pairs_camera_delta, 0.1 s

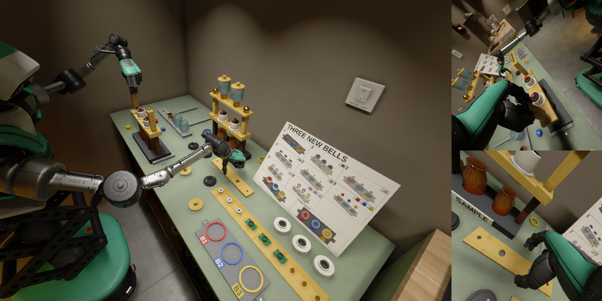R 29 81 914, -4 78 62, 79 -35 50, 64, tips 15 8 124, 24 87 126, 6 86 126, -10 40 66, -22 39 59. L -457 -295 993, -4 79 61, -60 -51 62, 18, tips 14 -30 124, 23 -62 125, 6 -63 125, -10 -43 56, -22 -41 51. Base. Camera 1443, 4 -78 -62

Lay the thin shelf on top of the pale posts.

R: position x=-1 y=+14 z=+11 rotation rx=-0.1 ry=+1.3 rz=+1.0 grip=+1 thumb thumb_x=+0 thumb_y=+0 thumb_z=+0 index index_x=+0 index_y=+0 index_z=+0 middle middle_x=+0 middle_y=+0 middle_z=+0 ring ring_x=+0 ring_y=+0 ring_z=+0 little little_x=+1 little_y=+0 little_z=+0 | L: position x=+0 y=+0 z=+0 rotation rx=+0.1 ry=-0.1 rz=+0.0 grip=-15 thumb thumb_x=+1 thumb_y=-11 thumb_z=-3 index index_x=-1 index_y=+5 index_z=-1 middle middle_x=+0 middle_y=+5 middle_z=-2 ring ring_x=+0 ring_y=+0 ring_z=+0 little little_x=+0 little_y=+0 little_z=+0 | base forward=+0 left=+0 turn_left=+0.0
